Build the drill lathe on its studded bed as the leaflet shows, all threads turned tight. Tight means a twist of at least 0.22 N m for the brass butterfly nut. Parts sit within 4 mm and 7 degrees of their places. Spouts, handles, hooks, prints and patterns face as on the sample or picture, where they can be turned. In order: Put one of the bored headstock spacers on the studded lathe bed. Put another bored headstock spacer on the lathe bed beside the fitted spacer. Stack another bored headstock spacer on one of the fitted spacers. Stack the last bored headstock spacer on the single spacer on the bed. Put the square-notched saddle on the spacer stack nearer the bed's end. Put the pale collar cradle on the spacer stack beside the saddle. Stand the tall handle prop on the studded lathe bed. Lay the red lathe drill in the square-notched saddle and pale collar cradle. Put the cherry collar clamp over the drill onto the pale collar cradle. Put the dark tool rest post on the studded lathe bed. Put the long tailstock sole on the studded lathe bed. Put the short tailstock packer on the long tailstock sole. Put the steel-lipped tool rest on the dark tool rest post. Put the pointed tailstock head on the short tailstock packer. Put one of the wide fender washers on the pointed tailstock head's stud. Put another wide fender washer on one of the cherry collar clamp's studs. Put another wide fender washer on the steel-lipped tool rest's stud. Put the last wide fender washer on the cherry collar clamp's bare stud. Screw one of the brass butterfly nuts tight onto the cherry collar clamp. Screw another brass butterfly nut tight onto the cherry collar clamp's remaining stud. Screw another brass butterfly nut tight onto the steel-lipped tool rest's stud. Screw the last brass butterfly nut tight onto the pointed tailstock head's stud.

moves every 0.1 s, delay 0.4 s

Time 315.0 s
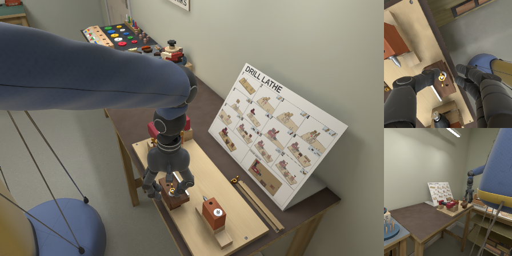C539 R480659375493600500400493496034t500470677i515526678m485527678e433518298

R527499509500496500500
R527499491500496500500t500497501
R514499475500496500500t500496501
R498499469500497500500
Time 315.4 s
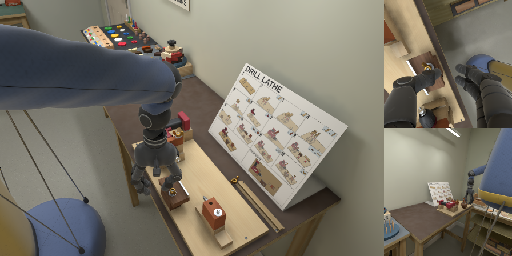C539 R478659384493600499401493491029t500475675i515526678m485527678e440518304

R481499477500497500500t500497501
R471498490500497499500
R472498508500496499500t500501500
R480499522500496500500t500504499
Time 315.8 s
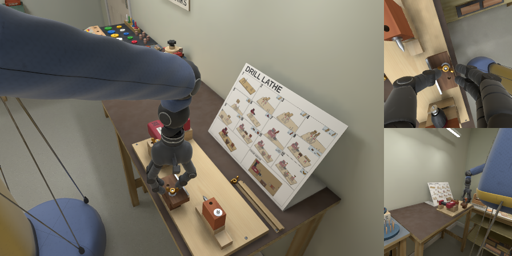C539 R485659377493600499401492485033t500471676i515526678m485527678e437518302

R497499531500496501500
R513499529500496501500
R525499514500496500500e521498517
R528499496500496500500t500498501
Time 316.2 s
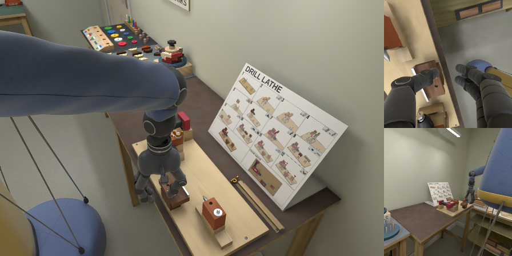C539 R475659377494600499402493480034t500470677i515526678m485527678e434518299

R519499479500496500500t500497501
R504499470500497500500
R486498474500497499500t500498501
R474498485500497499500
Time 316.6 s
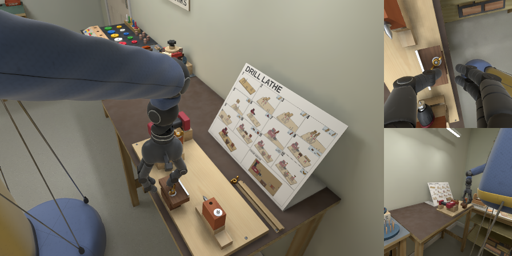C539 R482660384493600498403493476030t500474676i515526678m485527678e442518305

R471498503500496499500
R476499518500496500500t500503499
R491499529500496501500t500504499
R507499531500496501500
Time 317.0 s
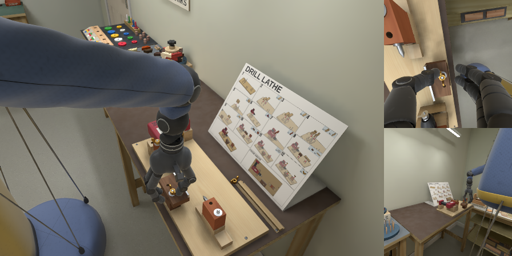C539 R482660374493600498405493471035t500469677i515526678m485527678e434518299

R522499519500496500500
R528499502500496500500t500497500
R522499483500496500500
R510499472500496500500t500496500
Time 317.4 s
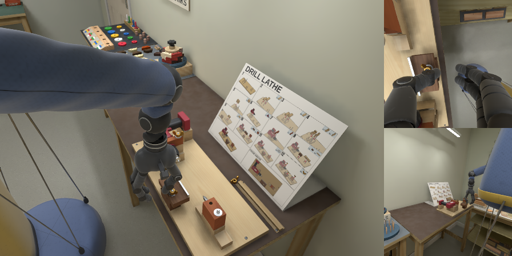C539 R477660381493600497406493466029t500475676i515526678m485527678e439518303

R491499472500497500500t500497501
R477499480500497499500
R471500497500497499500
R473500514500496500500t500503499
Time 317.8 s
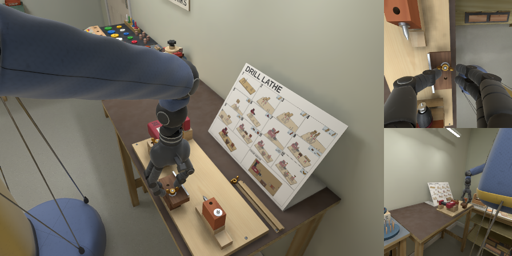C539 R486660377493600497409492460033t500471676i515526678m485527678e439518303

R487500527500496500500t500504499
R501500533500495501500e527499520
R515500524500496501500
R522499511500496500500t500498501
